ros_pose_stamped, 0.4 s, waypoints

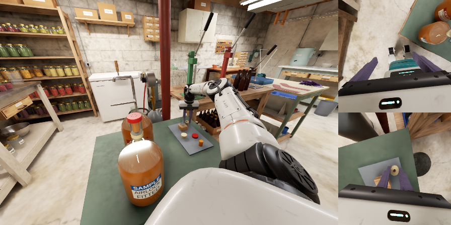R 369 -769 41, 6 -9 -99, -85 -52 0, 30. L 301 52 422, 0 0 -100, 0 -100 0, 128. Base. Head -59 28. Camera 116 -78 497, 45 -76 -47, -86 -51 0
right_pose: {position: {x: 0.3693, y: -0.7689, z: 0.0405}, orientation: {x: 0.871, y: -0.489, z: 0.048, w: 0.026}}
right_gripper: {position: 0.0299}
left_pose: {position: {x: 0.3006, y: 0.0519, z: 0.4216}, orientation: {x: 1.000, y: 0.001, z: 0.000, w: 0.001}}
left_gripper: {position: 0.1280}
base: {forward: 0.0000, left: 0.0000, turn_left: 0.000}
head: {pan: -1.037, tilt: 0.488}

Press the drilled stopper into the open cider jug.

right_pose: {position: {x: 0.3776, y: -0.7462, z: 0.1431}, orientation: {x: 0.871, y: -0.489, z: 0.048, w: 0.025}}
right_gripper: {position: 0.0199}
left_pose: {position: {x: 0.3007, y: 0.0516, z: 0.4216}, orientation: {x: 1.000, y: 0.001, z: 0.000, w: 0.001}}
base: {forward: -0.0001, left: 0.0001, turn_left: 0.000}
